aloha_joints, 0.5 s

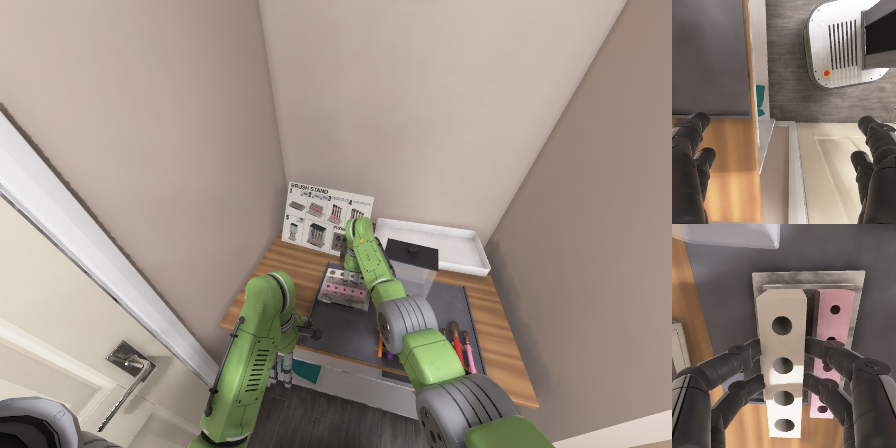R joints -16 44 20 31 147 109 -9, 671 -22 907, 8 5 -100, -98 18 -7, 30, tips 18 -23 146, 18 23 146, -18 22 147, -18 -24 146. L joints -11 -56 94 80 117 155 115, 366 131 987, 3 -5 -100, -98 20 -4, 126, tips 18 74 147, 18 -74 147, -18 -74 147, -18 74 147. Torso joints 747. Base. Camera 120 6 1606, 78 5 -63, 6 -100 0
[-0.196, -0.970, 1.637, 1.389, 2.036, 2.704, 2.002, 1.00, 0.018, 0.074, 0.147, 0.018, -0.074, 0.147, -0.018, -0.074, 0.147, -0.018, 0.074, 0.147, -0.278, 0.770, 0.344, 0.536, 2.561, 1.894, -0.149, 0.24, 0.018, -0.023, 0.146, 0.018, 0.023, 0.146, -0.018, 0.022, 0.147, -0.018, -0.024, 0.146, 0.747, 0.000, 0.000, 0.000]

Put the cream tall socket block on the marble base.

[-0.196, -0.971, 1.637, 1.390, 2.036, 2.704, 2.003, 1.00, 0.018, 0.074, 0.147, 0.018, -0.074, 0.147, -0.018, -0.074, 0.147, -0.018, 0.074, 0.147, -0.272, 0.757, 0.331, 0.551, 2.592, 1.860, -0.140, 0.12, 0.018, -0.006, 0.140, 0.018, -0.002, 0.136, -0.018, -0.003, 0.136, -0.018, 0.000, 0.137, 0.747, 0.000, 0.000, 0.000]
